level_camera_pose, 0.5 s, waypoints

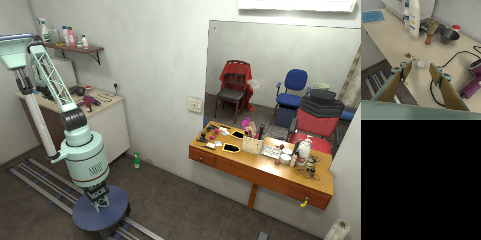R -1303 971 2061, -15 68 71, 98 0 20, 66. Base. Camera 1957, 0 51 86, 100 1 0
R174743765485568571598500520066 B500500500

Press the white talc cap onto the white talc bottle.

R174744765485568571598501521066
